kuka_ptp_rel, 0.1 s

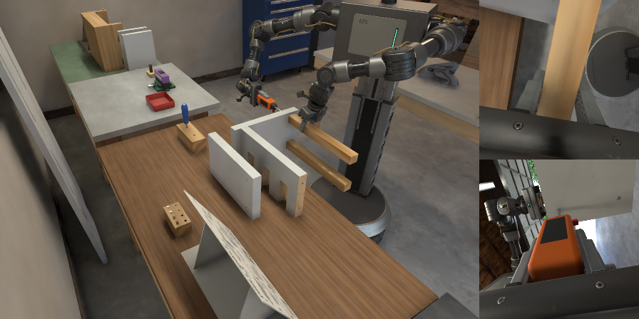R joints -14 74 -43 91 20 65 138, 334 -401 168, 39 92 0, 3 -1 -100, 42. L joints 88 -9 -108 81 -56 8 69, 449 -127 169, -11 -27 -95, -92 39 0, 38. Torso joints 810. Base. Camera 1661 394 937, -65 -48 -59, -58 81 -1

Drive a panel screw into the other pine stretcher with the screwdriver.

R: PTP_REL {A1 -0.04, A2 -0.01, A3 0.01, A4 -0.05, A5 0.01, A6 0.05, A7 -0.02}
R: GRIP(31.8)
L: PTP_REL {A1 0.01, A2 0.12, A3 0.00, A4 0.06, A5 0.01, A6 0.02, A7 -0.06}
L: GRIP(0.0)
